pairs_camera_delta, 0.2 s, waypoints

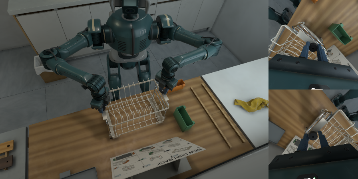R -164 95 858, -3 57 82, 29 -78 55, 34. L 164 6 933, -2 57 82, 75 55 -37, 25. Base. Camera 1000, 3 -57 -82

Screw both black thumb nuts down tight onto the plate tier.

R: position x=+0 y=+0 z=+0 rotation rx=+0.1 ry=+0.0 rz=+0.0 grip=+7 | L: position x=+0 y=-1 z=-1 rotation rx=+0.0 ry=-0.2 rz=+0.0 grip=+15 | base forward=+0 left=+0 turn_left=+0.0
